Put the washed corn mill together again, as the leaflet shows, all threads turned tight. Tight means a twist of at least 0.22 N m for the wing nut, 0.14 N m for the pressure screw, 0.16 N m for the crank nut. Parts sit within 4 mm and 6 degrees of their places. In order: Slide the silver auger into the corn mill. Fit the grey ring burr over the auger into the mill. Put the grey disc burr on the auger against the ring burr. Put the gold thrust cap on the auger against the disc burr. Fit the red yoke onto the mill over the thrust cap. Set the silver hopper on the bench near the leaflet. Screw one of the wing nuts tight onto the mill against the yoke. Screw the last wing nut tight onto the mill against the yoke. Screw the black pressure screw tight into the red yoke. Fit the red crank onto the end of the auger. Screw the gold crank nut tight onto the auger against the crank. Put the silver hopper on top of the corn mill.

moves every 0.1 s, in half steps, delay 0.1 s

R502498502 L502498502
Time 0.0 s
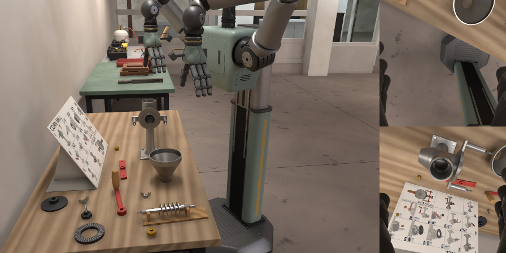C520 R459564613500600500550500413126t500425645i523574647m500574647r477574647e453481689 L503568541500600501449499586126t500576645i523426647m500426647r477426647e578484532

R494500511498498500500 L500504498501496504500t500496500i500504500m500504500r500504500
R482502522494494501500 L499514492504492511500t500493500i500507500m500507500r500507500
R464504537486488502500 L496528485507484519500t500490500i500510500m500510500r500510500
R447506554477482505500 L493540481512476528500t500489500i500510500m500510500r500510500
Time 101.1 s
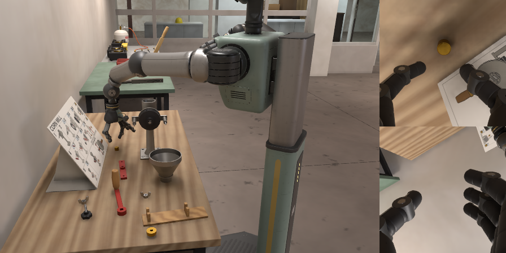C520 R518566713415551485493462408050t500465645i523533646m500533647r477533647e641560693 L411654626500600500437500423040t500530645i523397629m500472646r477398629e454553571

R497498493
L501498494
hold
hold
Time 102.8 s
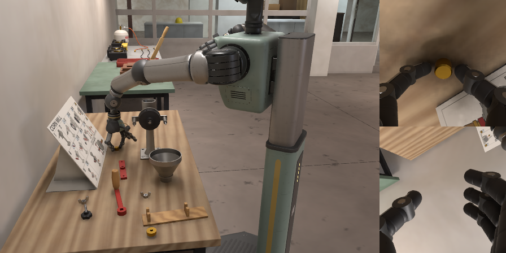C520 R517566712415551485493462408050t500465645i523533646m500533647r477533647e640560693 L412666625500600500437500423028t500524644i523398629m500478646r477398630e456561572

Lt500500501m500501500
Lt500496500m500504500
hold
Lt500495500m500504500
L503500496t500495500m500504500
Lm500504500
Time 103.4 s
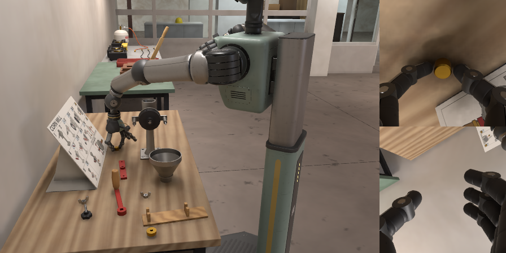C520 R517566712415551485493462408050t500465645i523533646m500533647r477533647e640560693 L412665625500600500437500423023t500521645i523398629m500481646r477399631e456561572

Lt500495500m500504500
Lt500499500m500501500
Lt500495498i500502501m500507497r500500499
Lt500490496i500505505m500514494r500503502
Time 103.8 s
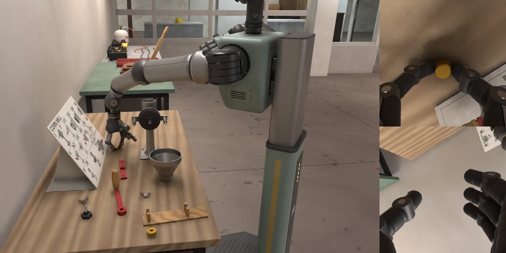C520 R517566712415551485493462408050t500465645i523533646m500533647r477533647e640560693 L412665625500600500437500423019t500519645i523398629m500483647r477399631e456561572

Lt500487495i500506505m500519492r500506505
Li500506505m500517493r500506505
Li500508506m500517493r500505503
Li500505504r500504503
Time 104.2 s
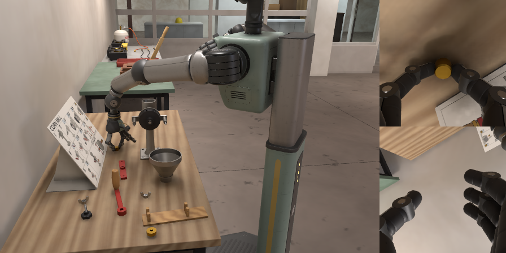C520 R517566712415551485493462408050t500465645i523533646m500533647r477533647e640560693 L412666625500600500437500423015t500518644i523405636m500485646r477406637e456561572

hold
L503496496i500501500r500505503
L503482496r500502501
L501466496
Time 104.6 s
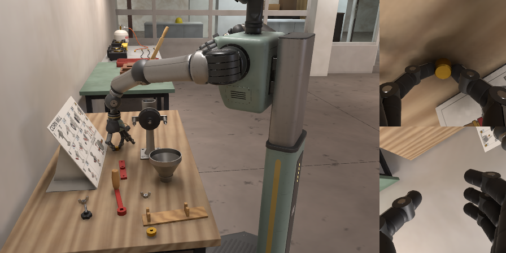C520 R517566712415551485493462408050t500465645i523533646m500533647r477533647e640560693 L412666625500600500437500423015t500518644i523411640m500485646r477410640e456561572

L501452496502498500500i500504502r500502501
L503444494507498497500i500506503r500504502
L504436486513494494500i500507504
L505428479520488491500i500506503r500504502
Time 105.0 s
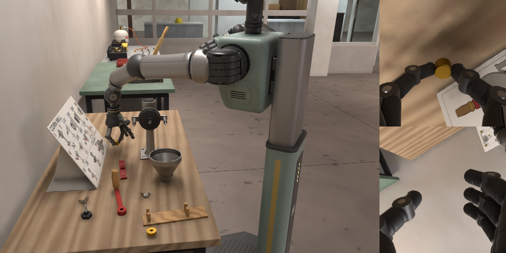C520 R517566712415551485493462408050t500465645i523533646m500533647r477533647e640560693 L412657625501600502437502422015t500518644i523415642m500485646r477414641e452554567

L506414460528480486500i500505502r500504502e451454371
L511402443536472479500
L519406428539466474500
L523418417541462470500r500503501
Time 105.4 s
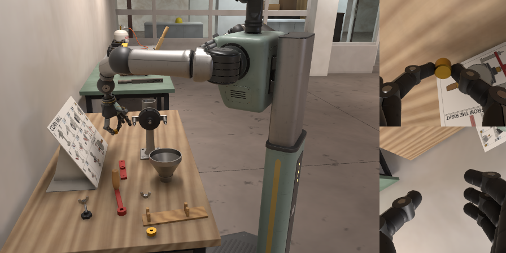C520 R517566712415551485493462408050t500465645i523533646m500533647r477533647e640559693 L413639618508597522450523416015t500518644i523422645m500485646r477418644e442545539

L525434415539462468500
L527446415538460465500
L533456416536460463500
L537462417534460463500
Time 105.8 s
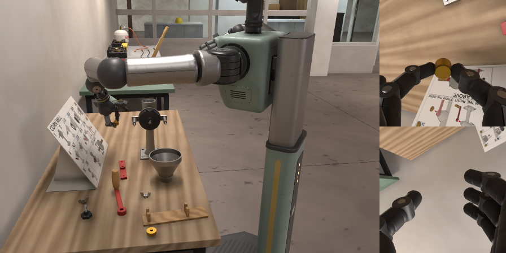C520 R517566712415551485493462408050t500465645i523533646m500533647r477533647e641559693 L419623601518583552484555418015t500518644i523422645m500485646r477421645e444549499

L541470417534460463500
L545476418536460463500
L553484421536460463500
R502498498 L560490424538462463500
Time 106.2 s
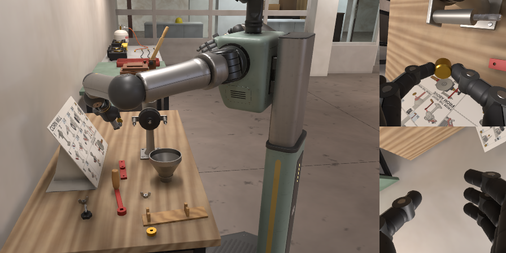C520 R517566712415551485493462408050t500465645i523533646m500533647r477533647e640559693 L427616584518562577526572436015t500518644i523422645m500485646r477421645e461554469

L570498430540464466500
L581506434540464466500
L593514448541466468500e569476460
L597522462543470472500e538496480
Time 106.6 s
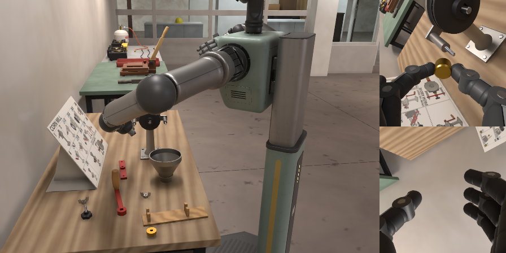C520 R517565712415551485493462408050t500465645i523533646m500533647r477533647e640559693 L441614568506534594560574469015t500518644i523422645m500485646r477421645e483549450

Re500498500 L582526491538476480500
L562524520528482486500
L535520546522488489500
L513512559517492493500
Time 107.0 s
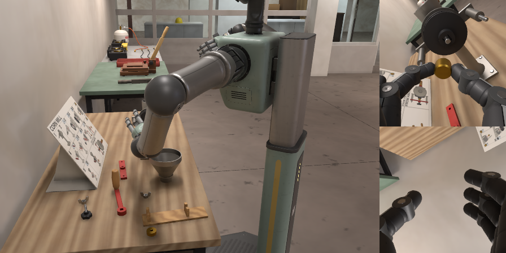C520 R517565712415551485493462408050t500465645i523533646m500533647r477533647e640559693 L458618566491509599574567501015t500518644i523422645m500485646r477421645e485551448

L502504553e465544529
L498500538e472522524
L499498520e488510510
L501500504500500500500e498504502
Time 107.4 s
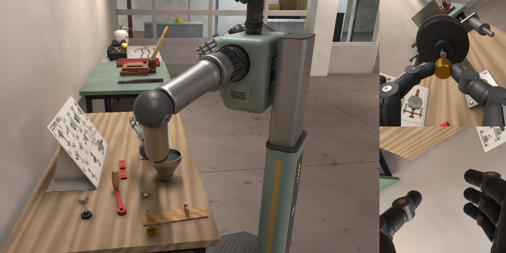C520 R517566712415551485493462408050t500465645i523533646m500533647r477533647e640559693 L459620577488501599576564509015t500518644i523422645m500485646r477421645e478561454

hold
hold
hold
hold
L502498500
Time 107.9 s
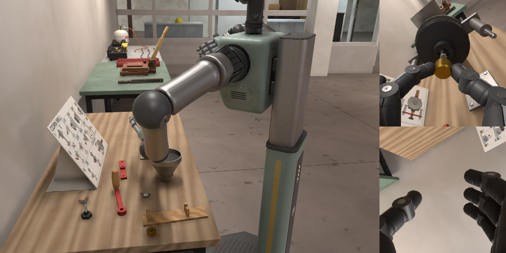C520 R517566712415551485493462408050t500465645i523533646m500533647r477533647e640559693 L460620578488501599576564509015t500518644i523422645m500485646r477421645e477561455

L502498502
hold
hold
hold
L499500504
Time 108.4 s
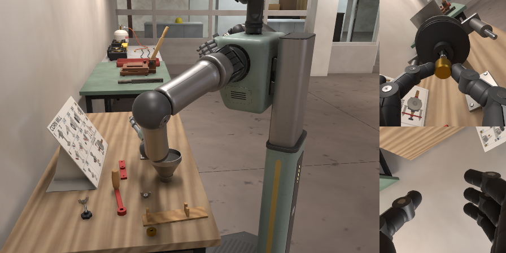C520 R517566712415551485493462408050t500465645i523533646m500533647r477533647e640559693 L460620578488501599576564509015t500518644i523422645m500485646r477421645e477561455

L498500512500498500500
L499502520
L498502524498498500500
L499500522
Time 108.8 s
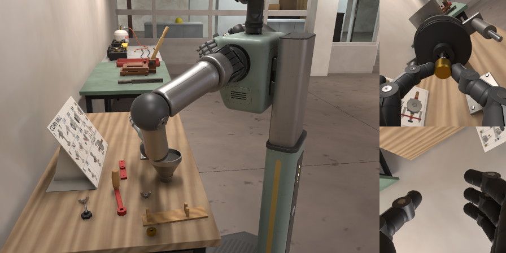C520 R517566712415551486493462408050t500465645i523533646m500533647r477533647e640559693 L459620581487502599576564509015t500518644i523422645m500485646r477421645e476563456

L499498520
L499498518
L498500516
L498500512
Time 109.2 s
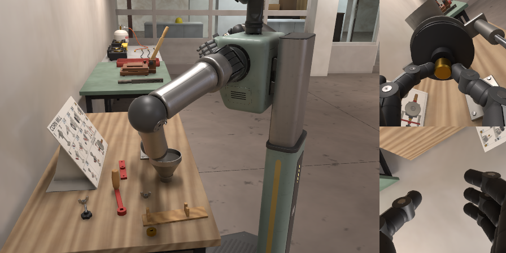C520 R517566712415551485493462408050t500465645i523533646m500533647r477533647e640559693 L458621586486502599576564509015t500518644i523422645m500485646r477421645e473565459

L499498508
hold
hold
hold
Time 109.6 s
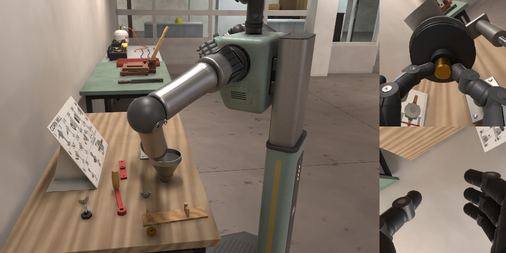C520 R517566712415551485493462408050t500465645i523533646m500533647r477533647e640559693 L458621587486502599576564509015t500518644i523422645m500485645r477421645e473566460

Lt500494498m500508497
Lt500499500m500501500
Lt500501500m500499500
hold
Lt500501500m500499500
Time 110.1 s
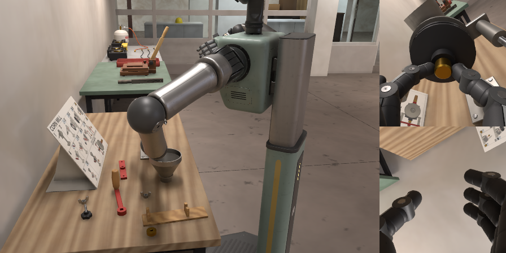C520 R517566712415551485493462408050t500465645i523533646m500533647r477533647e640559693 L458621587486502599576564509018t500520645i523422645m500484646r477421645e473566460

Lm500499500
L502500500t500505499i500498499m500494500r500498499
Lt500506500i500488494m500492501r500488493
Li500483491r500484491
Li500484490m500497501r500484490
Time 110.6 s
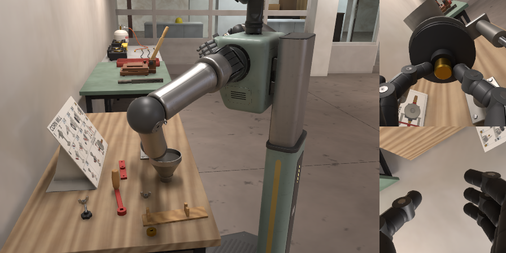C520 R517566712415551485493462408050t500465645i523533646m500533647r477533647e640559693 L458621588486502599576564509026t500523644i523419644m500479646r477419643e472567460

Lt500501500i500488491r500487491
Li500492493r500491493
Li500491492r500494495
hold
